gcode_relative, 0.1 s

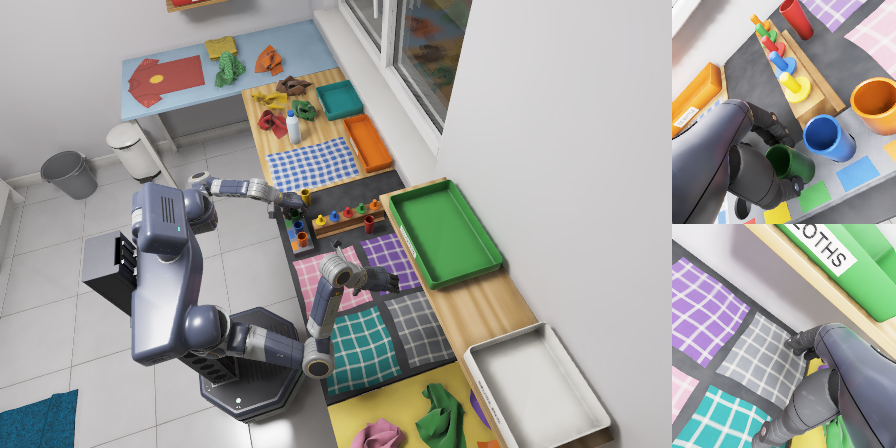R 557 -194 273, 0 0 -100, 100 0 0, 96, tips 15 -12 123, 21 106 124, 4 106 125, -13 107 122, -28 104 102. L 401 287 80, -1 4 -100, -100 0 1, 31, tips 15 -21 124, 23 -66 125, 6 -69 125, -10 -43 56, -22 -42 51. Base. Camera 361 -652 1338, 12 56 -82, 95 -29 -6

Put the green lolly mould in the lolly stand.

T2 G91 G1 X0.0 Y0.0 Z0.0 A0.0 B0.0 C0.0 S16.0
T2 M100 (thumb) -1.0 13.7 3.7
T2 M100 (index) -0.5 -3.7 1.0
T2 M100 (middle) 0.0 -6.9 2.7
